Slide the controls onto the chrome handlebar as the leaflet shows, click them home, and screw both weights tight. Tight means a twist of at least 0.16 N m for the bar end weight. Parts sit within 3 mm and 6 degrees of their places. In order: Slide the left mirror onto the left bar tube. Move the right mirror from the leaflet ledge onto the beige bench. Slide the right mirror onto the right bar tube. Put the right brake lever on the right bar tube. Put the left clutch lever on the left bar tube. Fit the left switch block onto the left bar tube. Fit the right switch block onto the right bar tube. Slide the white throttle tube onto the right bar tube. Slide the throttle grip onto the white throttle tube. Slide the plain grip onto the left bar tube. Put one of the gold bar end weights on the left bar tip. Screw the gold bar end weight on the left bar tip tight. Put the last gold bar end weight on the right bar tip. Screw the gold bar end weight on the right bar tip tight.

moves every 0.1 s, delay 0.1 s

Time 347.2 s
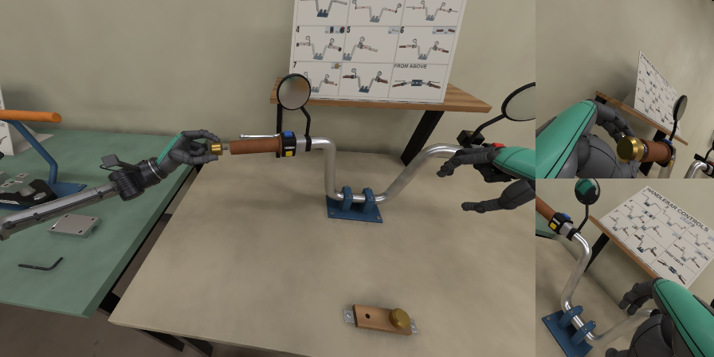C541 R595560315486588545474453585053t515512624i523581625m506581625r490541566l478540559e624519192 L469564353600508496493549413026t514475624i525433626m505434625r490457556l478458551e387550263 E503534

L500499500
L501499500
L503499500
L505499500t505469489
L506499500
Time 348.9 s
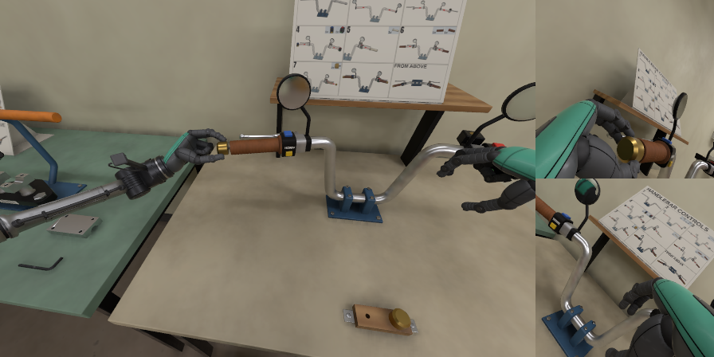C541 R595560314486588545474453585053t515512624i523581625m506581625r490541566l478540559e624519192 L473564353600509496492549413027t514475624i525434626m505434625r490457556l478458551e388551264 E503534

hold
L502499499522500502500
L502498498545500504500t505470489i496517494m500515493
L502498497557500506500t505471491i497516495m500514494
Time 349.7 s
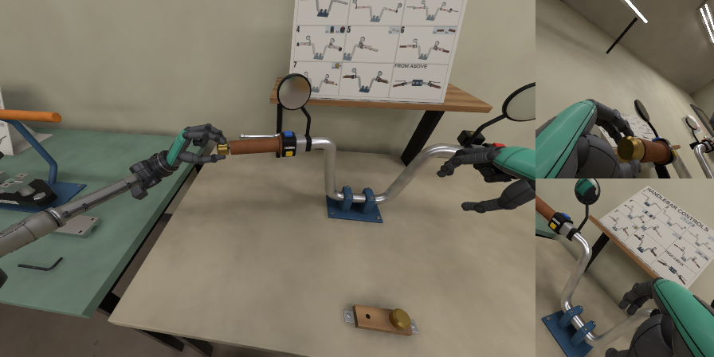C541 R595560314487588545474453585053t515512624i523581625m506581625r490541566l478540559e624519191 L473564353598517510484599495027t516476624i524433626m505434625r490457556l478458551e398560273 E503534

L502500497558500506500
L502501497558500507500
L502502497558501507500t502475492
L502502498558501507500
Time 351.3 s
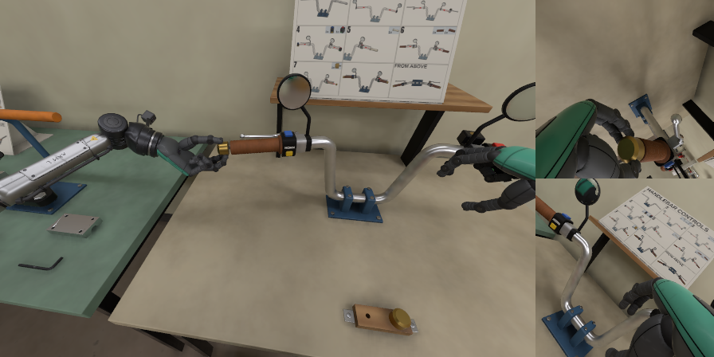C541 R595560314486588545474453584053t515512624i523581625m506581625r490541566l478540559e624519191 L474565353598484508485402489027t516476624i525433626m506434625r490457556l478458551e390551268 E503534

hold
L502498500502500500500
hold
Lt501482496i498511497m500509497
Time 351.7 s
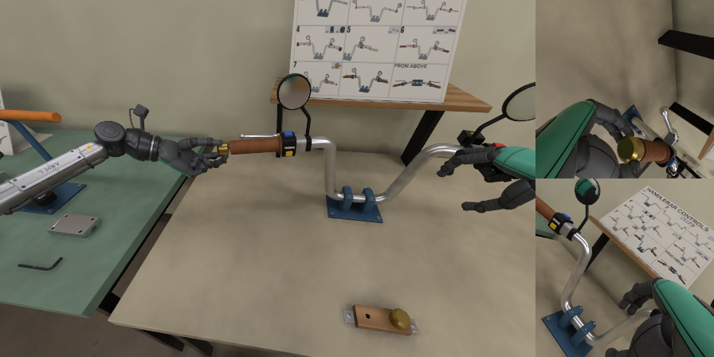C541 R595560314486588545474453585053t515512624i523581625m506581625r490541566l478540559e624519191 L473565353599485505487406468027t515475624i525433626m506433625r490457556l478458551e388552264 E503534

L502498500498500499500t500494499i499504499m500503499
L502497500496500499500t500501500i500499500m500499500
L503497500495500498500t500501500i500499500m500499500
L502498500492500498500t501502500i500499500m500499500
L502499499475500497500t501503500i500499500m500499500
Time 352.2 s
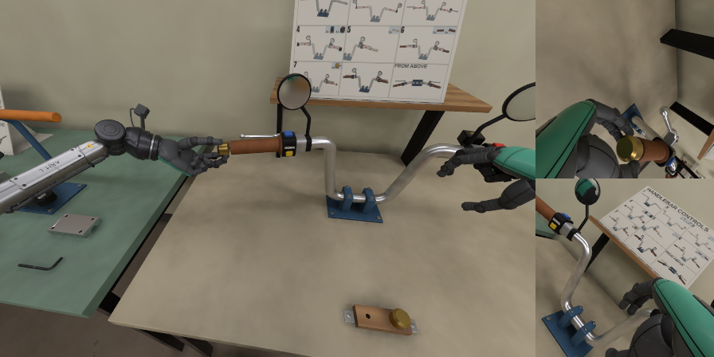C541 R595560314486588545474453585053t515512624i523581625m506581625r490541566l478540559e624519191 L474564353599484506486405472031t515476624i525430626m506431625r490457556l478458551e388552265 E503534

L501499499455500495500t500506500i499494500m500495500r500501501l500501501
L501499498445500494500t500506500i499492499m500492500r500501502l500500503
L501499498443501494500i499493499m500493500r500501505l500501504
L500500498443501494500t500502500i499498499m500497500r500501504l501503504
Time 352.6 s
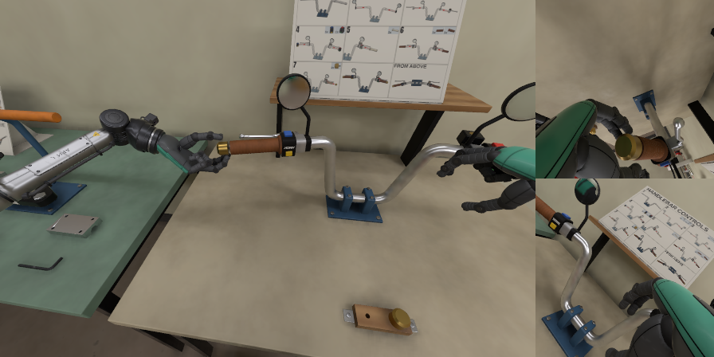C541 R595560314486588545474453585053t515512624i523581625m506581625r490541566l478540559e624519192 L474564353597484515480404522041t515481624i524425626m506425625r490458557l478459552e392551271 E503534

L500499499443501493500i500501500r500501506l501502505
L500500499443501493500m500501500r500501505
L500499500443501493500r500501504e522502518
L500499500443501494500r500500502l500500501
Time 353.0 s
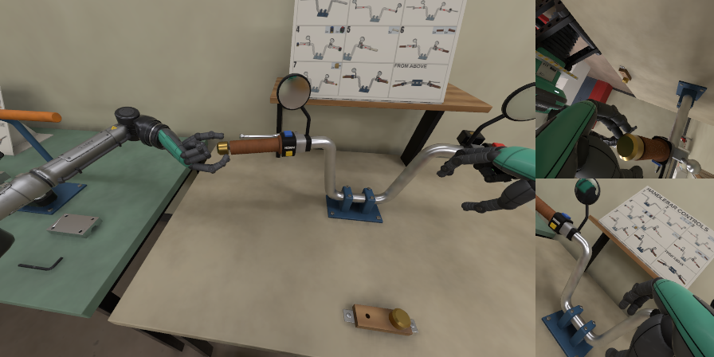C541 R595560314487588545474453585053t515512624i523581625m506581625r490541566l478540559e624519191 L474564353596492525474452583046t515483624i524423625m506422625r490459563l479461558e402552280 E503534

L500498500444500494500l500500501
L500499500444500493500r500500501
L499499500443500493500
L499499501443500493500
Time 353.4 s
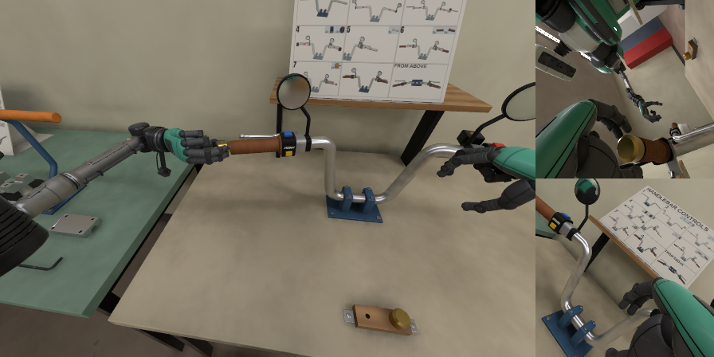C541 R595560314486588545474453585053t515512624i523581625m506581625r490541566l478540559e624519191 L474564353596505527473528592045t515483624i524423625m506423625r490460566l478461559e408555284 E503534

L499500501444500493500
L499500501444500493500
L499500501443500493500
L499500501443500494500e476500478
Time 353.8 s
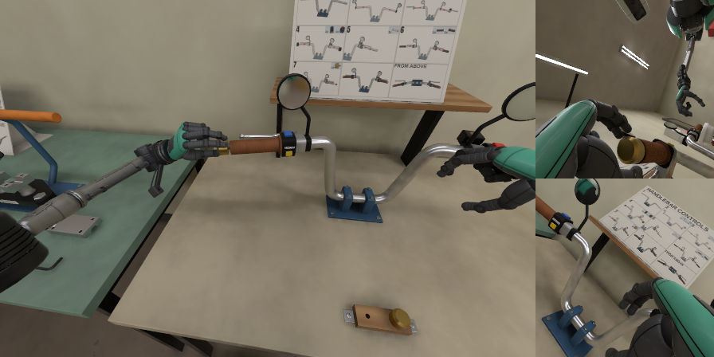C541 R595560314486588545474453585053t515512624i523581625m506581625r490541566l478540559e624519191 L474563353597515518479588543045t515483624i524423625m506423625r490460566l478461559e405560280 E503534

L499501501444500494500
L499501501444499494500
L500503501443499494500
L500502501443499494500
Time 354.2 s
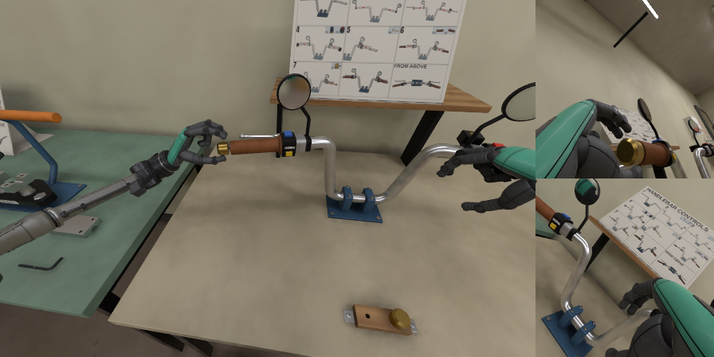C541 R595560315486588545474453585053t515512624i523581625m506581625r490541566l478540559e624519192 L474563353599516504487593466045t515483624i524423625m506423625r490460566l478461559e396559271 E503534

L500503500447500494500
L499502499466499497500
L499501499486499499500
hold
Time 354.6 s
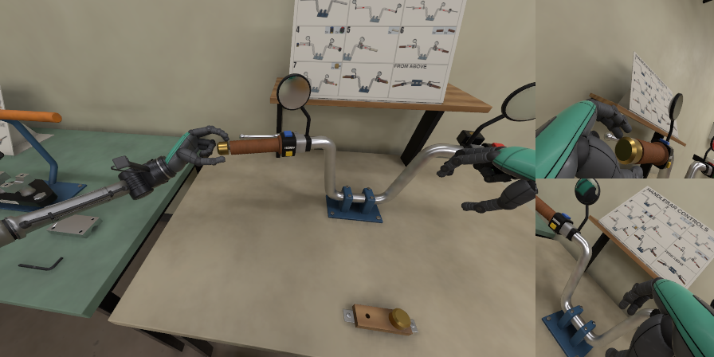C541 R595560315486588545474453584053t515512624i523581625m506581625r490541566l478540559e624519192 L474564353600508496493551414045t515483624i524423625m506423625r490460566l478461559e388553264 E503534

hold
L500500500503500502500t500498500i500502500m500502500
L500501500505501502500t500495500i500505500m500505500
L500500500505501501500
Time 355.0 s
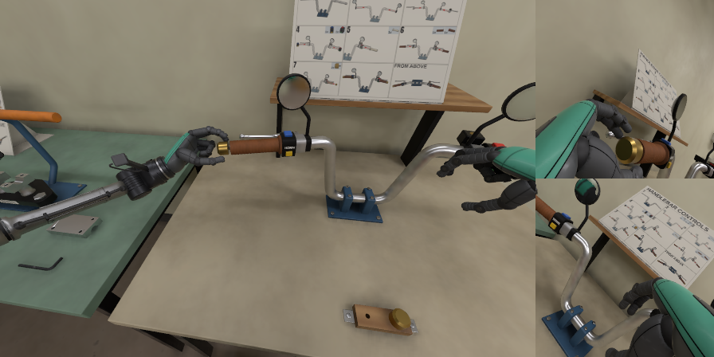C541 R595560314486588545474453585053t515512624i523581625m506581625r490541566l478540559e624519191 L474564353600508497493550413045t515483624i524424625m506423625r490460566l478461559e388552264 E503534

L500500500504500501500t500496500i500504500m500505500
L500500500504500501500t500497500i500504500m500505500
L500500499508500501500t500497500i500504500m500505500
L500499499525500503500t500497500i500504500m500505500e508507509
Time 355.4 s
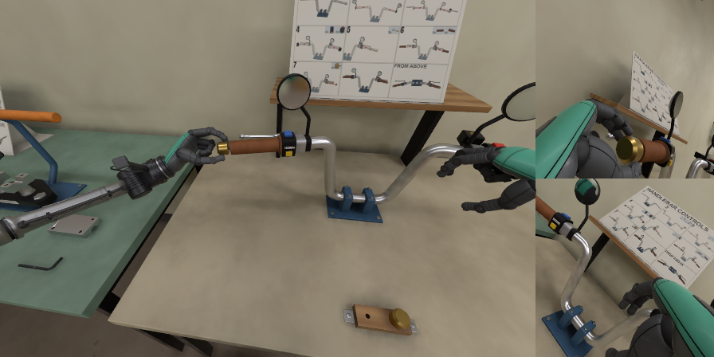C541 R595560314486588545474453585053t515512624i523581625m506581625r490541566l478540559e624519191 L474564353599510496491555417034t515478624i524429625m506430625r490460566l478461559e388553264 E503534

L500498499544500505500t499496500i499500500m501500500
L501498499555501506500t499501500i499500500m500501500
L501499498557501506500t500491498i499504499m500505498r500500499l501500499
L501499498558501506500t501481495i499510498m499510497r500500497l501500497
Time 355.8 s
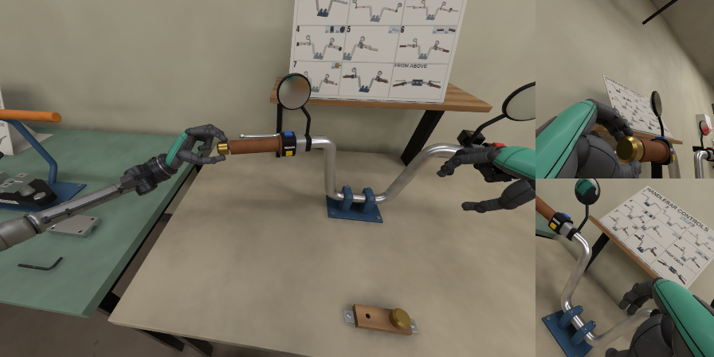C541 R595560314486588545474453585053t515512624i523581625m506581625r490541566l478540559e624519191 L474564353599517503487589456031t515477624i524430625m506431626r490460566l478461559e394557269 E503534

L501499498558501506500t502475492i499513496m500512495
L500500498557501506500r500500497l500500497e524497524
L500500498557501506500t502475493i499513497m500512496r500500497l500500498
L500500498557501506500t501479494i498511497m500511496r500500497l501500498
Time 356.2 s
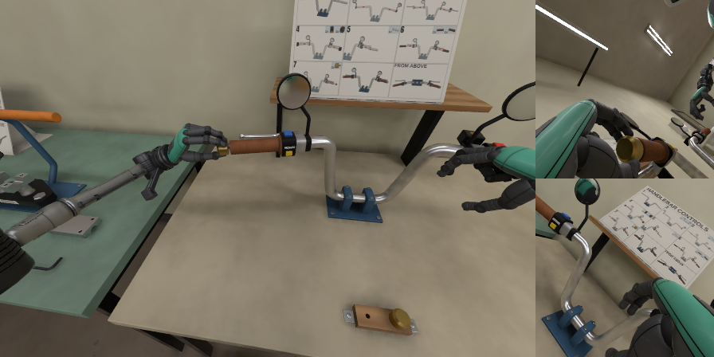C541 R595560314486588545474453585053t515512624i523581625m506581625r490541566l478540559e624519191 L474564353597517517479591534028t516475624i524432625m506433625r490460563l479461556e404560279 E503534

L500501498557501506500t501482495i498509498m500510497r500500497l501499498
L501501498557500507500t502479494i498511497m500511496r500500497l500499498
L501501499557500507500t502477493i499512497m499512496l500500498
L500501499557500507500t502475492m499513495r499499498l500500498
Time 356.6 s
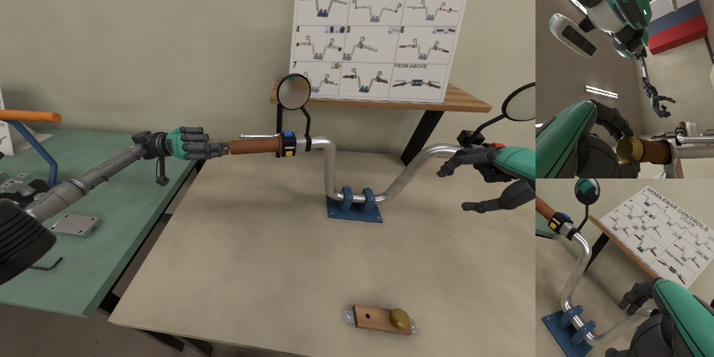C541 R595560314486588545474453585053t515512624i523581625m506581625r490541566l478540559e624519191 L474564353596505527473526593028t515475624i524432625m506433625r491460559l479460553e408555284 E503534

L500501500557501507500l500499498e484488492
L500501500558501507500
L500501500558500506500r500499499
L500501501557500506500
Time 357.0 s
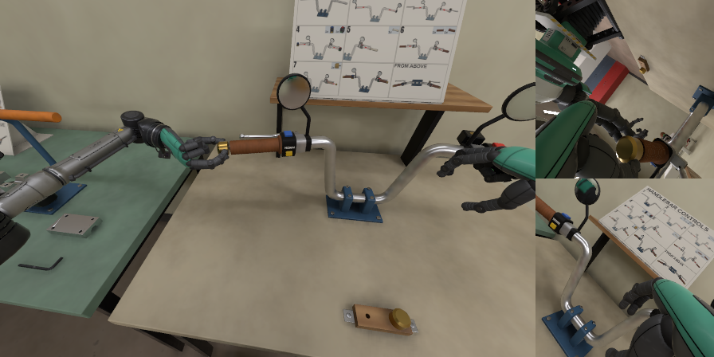C541 R595560314486588545474453585053t515512624i523581625m506581625r490541566l478540559e624519191 L474564353597494525475457587027t516475624i524433625m505433625r490459557l479459551e402551281 E503534

L500501501557500506500
L500500501557500506500r500498499l500499500e477497475
L500500501556500506500
L500499501551500506500
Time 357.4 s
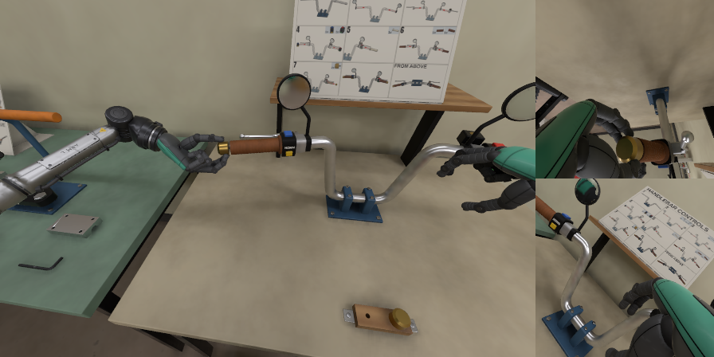C541 R595560315486588545474453585053t515512624i523581625m506581625r490541566l478540559e624519192 L474565353598485515481406528027t516475624i524433625m505433625r490458556l478459551e393551272 E503534

L500499501543500505500
L500499500527500503500
hold
Li498513496
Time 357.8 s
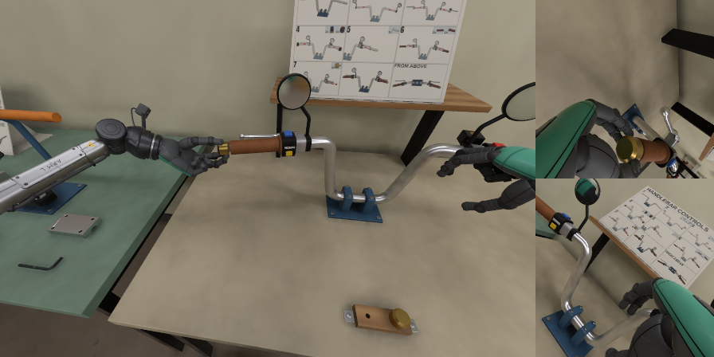C541 R595560314486588545474453585053t515512624i523581625m506581625r490541566l478540559e624519191 L474565353599486505488406469027t516475624i524432625m505433625r490457556l478458551e388552264 E503534

Lt501479494i498511497m501511496
Lt500487497i498507498m501507498
L500499500498500499500t500496499i499502499m500502499
L500498500497499498500t500501500i501500500m499500500
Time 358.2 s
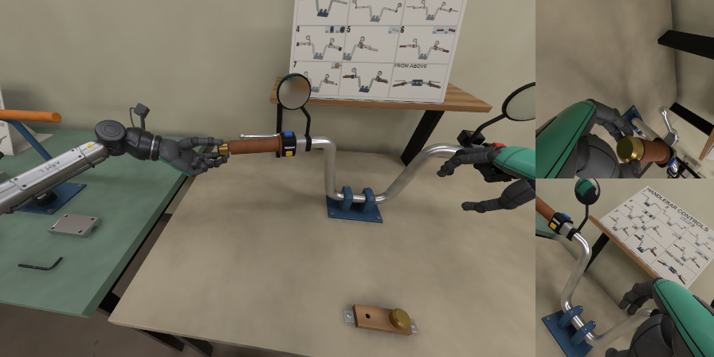C541 R595560314486588545474453585053t515512624i523581625m506581625r490541566l478540559e624519191 L474565353599486505488406468028t516475624i524432625m506433626r490457556l478458551e388552264 E503534

L500499499496499498500t500501500i501499500m499499500
L500499499492500498500t500502500i500499500m500499500
L501499499475501497500t500502500i499498500m500498500
L501499499456501495500t500505500i499495500m500494499r500501501l500501501
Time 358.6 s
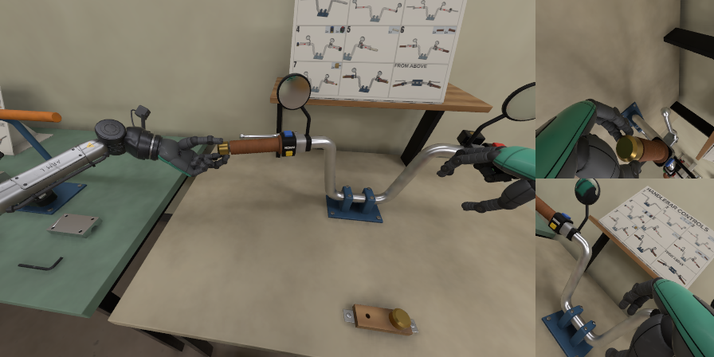C541 R595560314486588545474453585053t515512624i523581625m506581625r490541566l478540559e624519191 L474565353598483508485402485033t516477624i524429625m505430626r490457556l478458551e389552266 E503534

L501499499446500494500t500506500i499493500m500492499r500500503l500500503
L501500498444500494500m501495500r500501504l500501504
L500500498443501494500i500498500r500503504l501502506
L500499499443501493500r500502505
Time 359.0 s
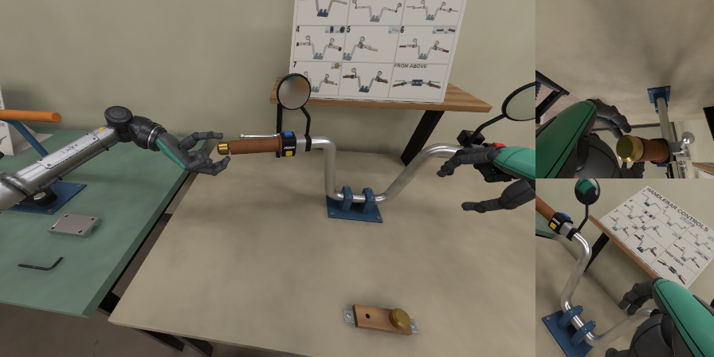C541 R595560314486588545474453585053t515512624i523581625m506581625r490541566l478540559e624519191 L474564353597486520478416549045t515483624i524423625m506423625r490458560l478459554e394551273 E503534

L500499500443501493500r500500504l500500502e523500521
L501498500444501493500r500499503l500500502
L500498500444501493500r500500502
L500499500443500494500
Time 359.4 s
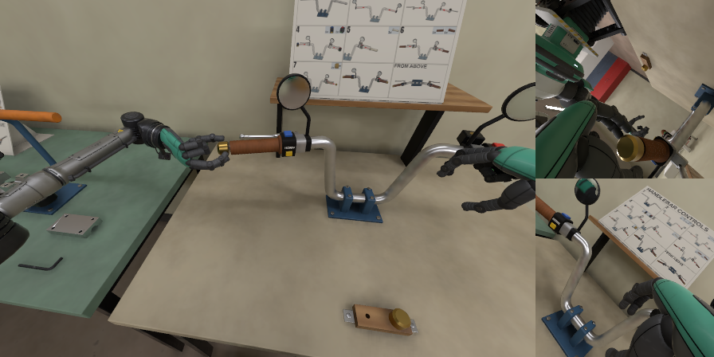C541 R595560314487588545474453585053t515512624i523581625m506581625r490541566l478540559e624519191 L474564353596496527473479594045t516483624i524423625m506423625r490459564l478460559e403552282 E503534

L500499500443500494500r500501501
L500499500444500493500
L500499501444500493500r500500501
L499499501444500493500
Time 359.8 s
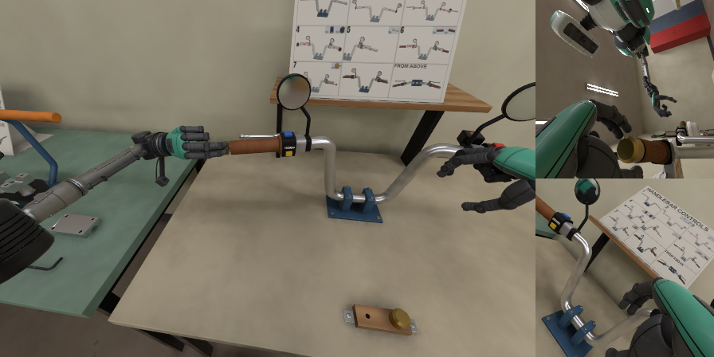C541 R595560314486588545474453585053t515512624i523581625m506581625r490541566l478540559e624519191 L474564353597510524475555579045t516483624i524423625m506423625r490460566l478460559e408556284 E503534

L499500501443500493500
L499500501443500493500e479505480
L499500501443499494500
L499501501443499494500
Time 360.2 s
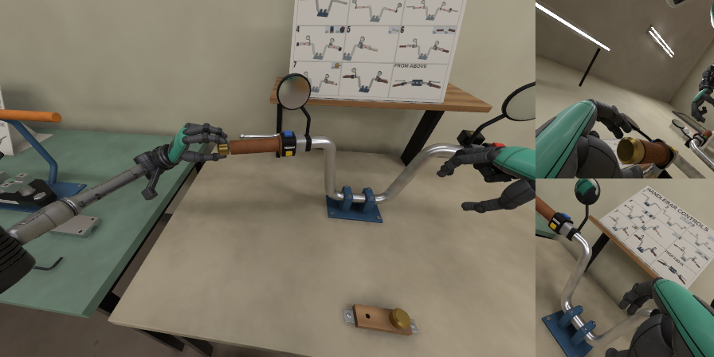C541 R595560314486588545474453585053t515512624i523581625m506581625r490541566l478540559e624519191 L474563353598516512482597514045t516483624i524423625m506423625r490460566l478460559e403560278 E503534

L500502501444500494500t499500500
L500502501444500494500
L500502501443499494500
L500502500447499495500
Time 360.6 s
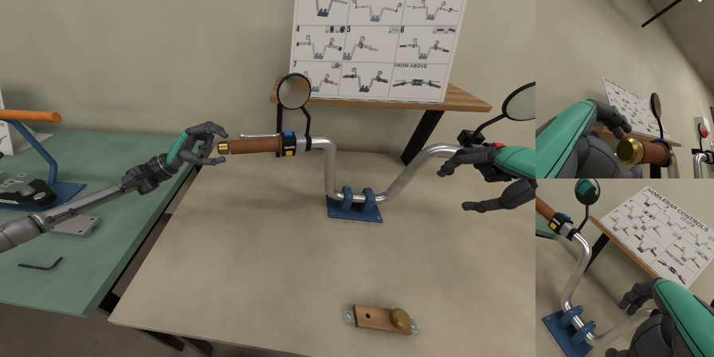C541 R595560314486588545474453585053t515512624i523581625m506581625r490541566l478540559e624519191 L474564353599513500489579440045t515483624i524423625m506423625r490460566l478460559e393557269 E503534

L500501499466499497500
L499500499486499499500
L500501500
hold
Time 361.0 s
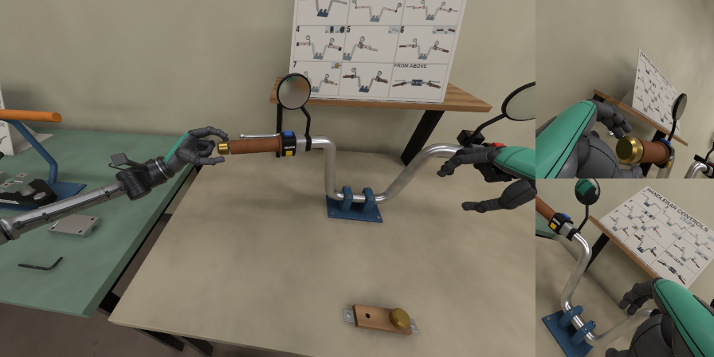C541 R595560314486588545474453584053t515512624i523581625m506581625r490541566l478540559e624519192 L474564353600508496493548413045t515483624i524423625m506423625r490460566l478460559e388552264 E503534

L500500500
hold
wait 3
L500500500502501501500t500495500i500505500m500505500
L500500500504501501500
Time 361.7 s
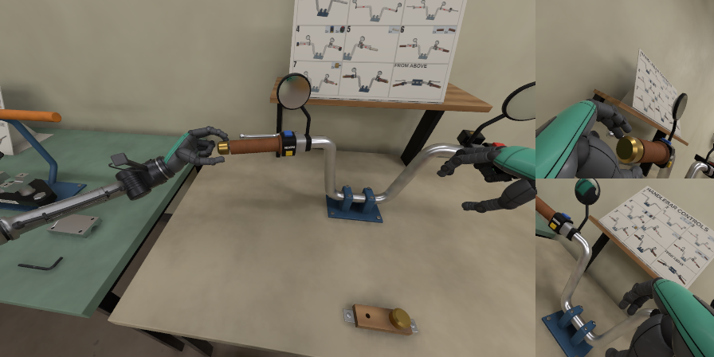C541 R595560314486588545474453585053t515512624i523581625m506581625r490541566l478540559e624519191 L474564353600508497493548413045t515483624i524423625m506423625r490460566l478460559e388552264 E503534

L500500500505500501500i500505500m500505500
L500500500505500500500t500496500i500505500m500505500
L500500499504500500500i500505500m500505500
L500500499507500501500t500497500i500505500m500506500
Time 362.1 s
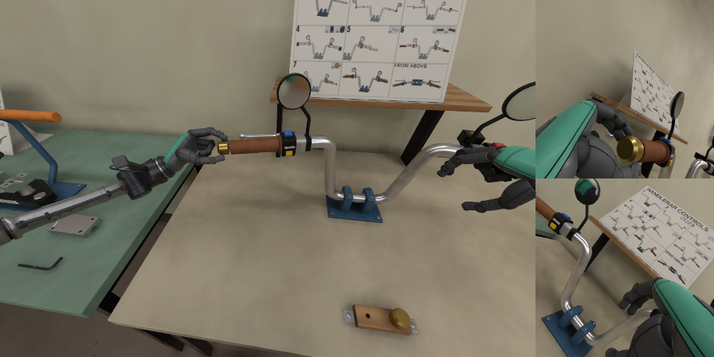C541 R595560314486588545474453585053t515512624i523581625m506581625r490541566l478540559e624519191 L474564353600509496492554416032t515477624i524430626m506430626r490460566l478460559e388553264 E503534

L500499499525500503500t500496500i500501500m500501500e508506509
L501498499545500505500i499503499m500503498
L501498498555500506500t501488497i499509498m500507497r500500498l501500498
L501499498557500506500t502478494i498513497m500512496r500500497
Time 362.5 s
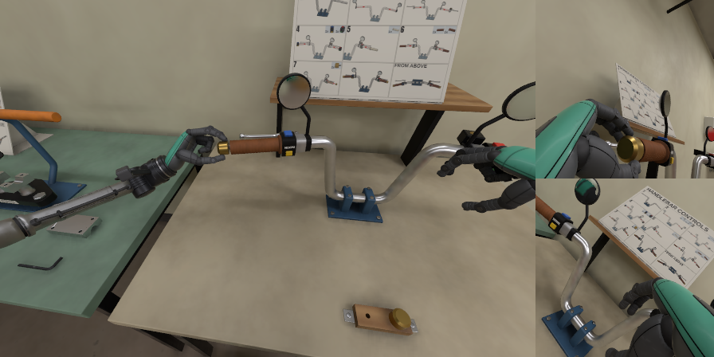C541 R595560314486588545474453585053t515512624i523581625m506581625r490541566l478540559e624519191 L474564353599514500489578439030t515476625i524431626m506432626r490460566l478460559e392555268 E503534

L500499498557501506500t502475492i498514496m500513495l501500497
L500499498557501506500t502475492i498514496m499514495r500500497
L501500498557501506500r500500497l500500498
L501500498558500506500r500500497l500500498
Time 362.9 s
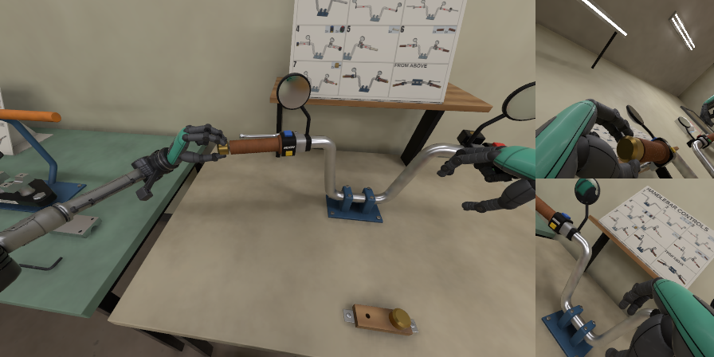C541 R595560314486588545474453585053t515512624i523581625m506581625r490541566l478540559e624519191 L474564353598517513481597514027t515475624i524433625m506433625r490460563l479460556e402560276 E503534

L500500498557500507500m500513495r500500497l500500498e515487518
L500501498557500507500
L501501498557500507500t501475492r500499497l500499498
L500501499557500507500
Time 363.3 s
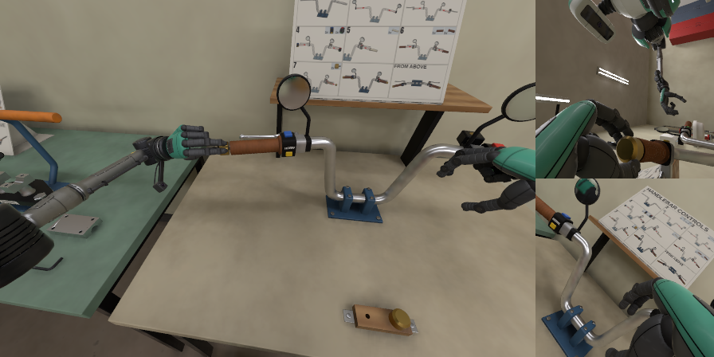C541 R595560315486588545474453585053t515512624i523581625m506581625r490541566l478540559e624519191 L474564353597509524474554580027t516475624i524433625m505433625r491460559l479460554e408557283 E503534

L500501499557500507500
L500501500557500507500r499499499l500499498
L500501500558500507500
L500501500558500506500e477492483
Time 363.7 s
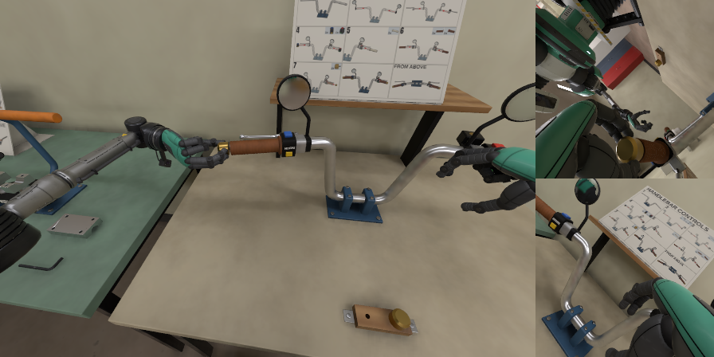C541 R595560315486588545474453585053t515512624i523581625m506581625r490541566l478540559e624519192 L474565353596497527473477594027t515475624i524433625m505433625r490459557l479459552e405553282 E503534

L500501501557500506500r500499499
L500500501557500507500
L500500501557500507500
L500500501556500506500
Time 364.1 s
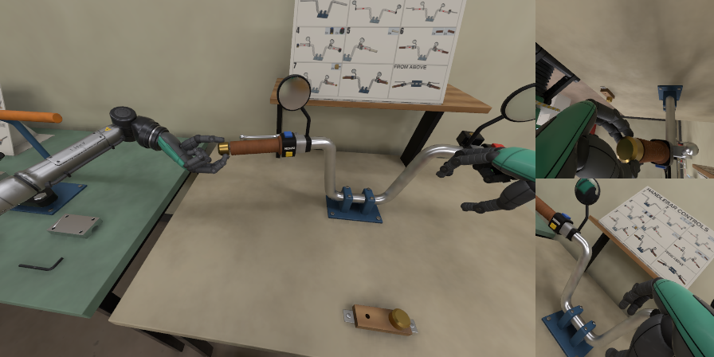C541 R595560315486588545474453585053t515512624i523581625m506581625r490541566l478540559e624519192 L474565353597486518479414547027t515475624i524433625m506433625r490458556l478458551e396551275 E503534

L500499501552500505500
L500499500544500504500
L500499500526500503500
L500499499510499501500
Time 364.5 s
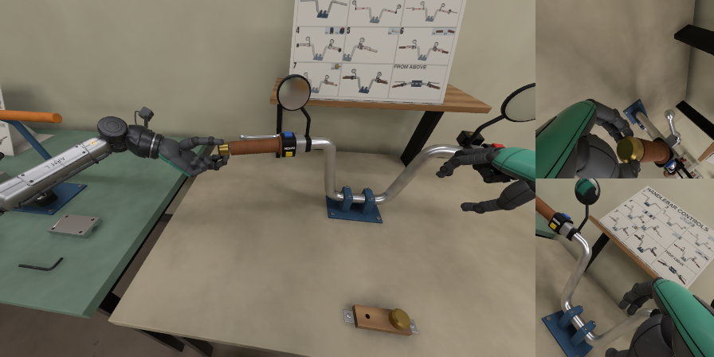C541 R595560315486588545474453585053t515512624i523581625m506581625r490541566l478540559e624519192 L474565353599485506486404477027t515475624i524433625m506433625r490458556l478458551e389553265 E503534

hold
hold
L501498499498500498500t500481495i499510498m500509497r500499500
L501498499496500498500t500493498i500503499m500503499r500499500
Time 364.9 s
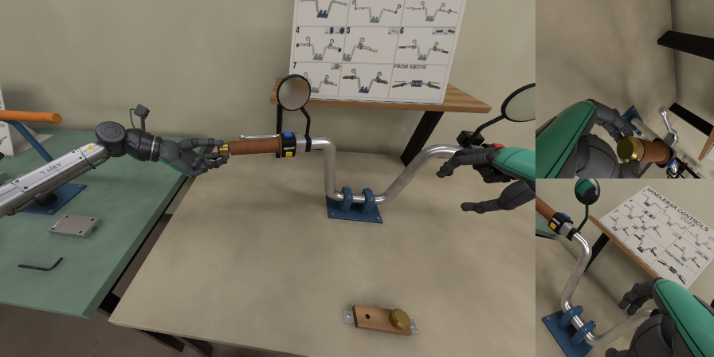C541 R595560315486588545474453585053t515512624i523581625m506581625r490541566l478540559e624519192 L474565353599485505488406468027t515475624i524433625m506433625r490458556l478458551e388553264 E503534

L501498499495500498500t500501500i500499500m500499500r500501500
L501498499492500498500t500502500m500499500r500501500
L501499499475501496500t501502500i499499500m500499500
L501499498456501495500t501503500i499499500m500499500
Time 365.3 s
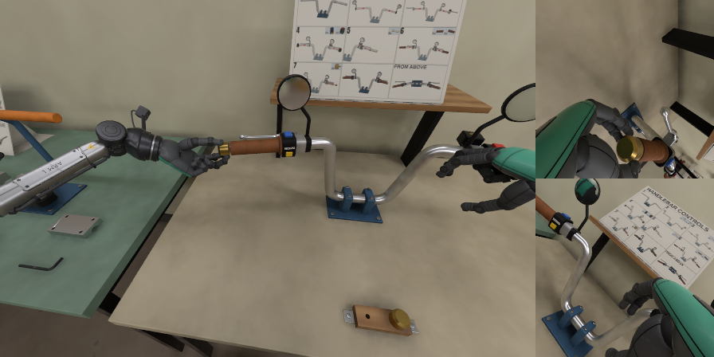C541 R595560315486588545474453585053t515512624i523581625m506581625r490541566l478540559e624519192 L474565353598484507486404475031t515476624i524430626m506431626r490458556l478458551e389553264 E503534

L501499498446501494500t500505500i499495499m500495499r500500501l500501501e516494526
L501499498444501494500t500506500i500493499m500492499r500502503
L500499499443501494500m500494500r500501506l500501504
L500499499443501494500i500497500
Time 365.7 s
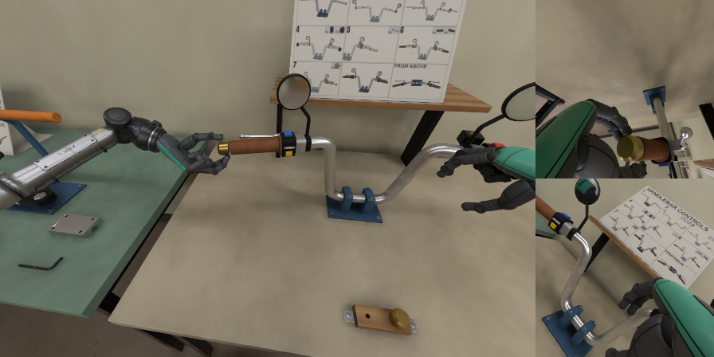C541 R595560314486588545474453585053t515512624i523581625m506581625r490541566l478540559e624519191 L474564352597484518478411541041t515481624i523425625m506426625r490459557l478459551e394551273 E503534

L500499499443501494500t500501500r500500503l501501506
L500499500444501493500i500501500r500500502
L500498500444501493500r500500502l501501504
L500499500444500494500m501500500r500500502
